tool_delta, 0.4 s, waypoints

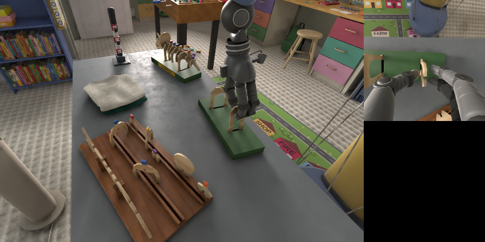R 183 380 479, 20 98 -10, 28 -16 -95, 22, tips 0 -23 176, 15 21 178, -15 21 178. Camera 500, 1 67 74, 100 -2 0

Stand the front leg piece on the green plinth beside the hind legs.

R501501494507492499501t500500500i500500500m500500500
